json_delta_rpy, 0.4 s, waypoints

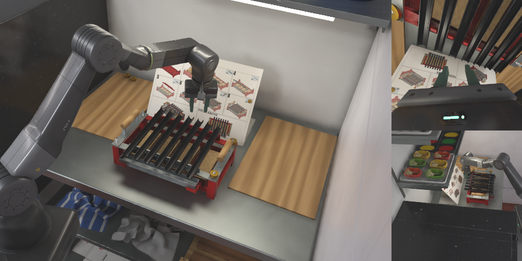R 587 -435 159, 18 5 -98, -21 98 1, 40. Base. Camera -566 -554 982, 78 8 -62, 15 -99 6

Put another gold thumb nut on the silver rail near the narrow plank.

{"arm": {"position": {"x": 57.8, "y": 140.9, "z": 3.8}, "rotation": {"roll": 1.9, "pitch": -8.7, "yaw": 0.7}}, "base": {"forward": 0.0, "left": -0.1, "turn_left": 0.0}}
